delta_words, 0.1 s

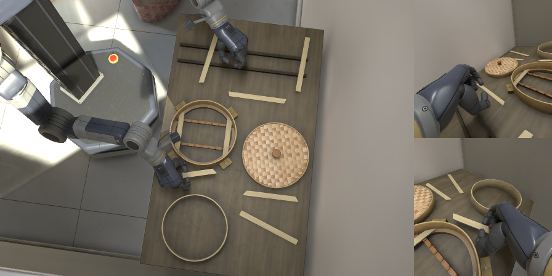R -76 1421 195, 49 87 9, 20 0 -98, 5, tips 18 32 106, 19 60 108, 6 44 68, -10 41 61, -21 40 55. L 68 1329 532, 7 86 -50, -77 36 52, 8, tips 18 -30 106, 18 -64 108, 6 -43 74, -10 -40 66, -21 -39 60. Base. Camera 1463, -1 98 22, 100 1 0

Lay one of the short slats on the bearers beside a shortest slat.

R up 36 tipaway 0 close 2t500501499i500497499m500500500r500500500l500500500 L close 1t500501500i500500500m500500500r500500500l500500500 B500500500
